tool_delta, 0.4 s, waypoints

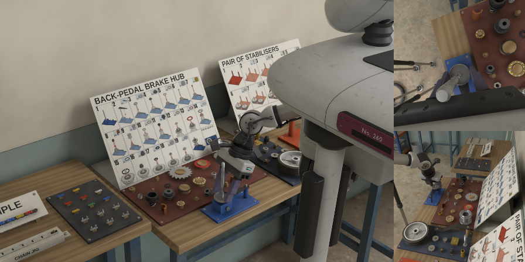R 78 892 1305, -35 91 -24, -55 0 83, 48. Camera 948, 0 47 88, 100 -1 0

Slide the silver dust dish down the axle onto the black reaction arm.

R499500501501501500515
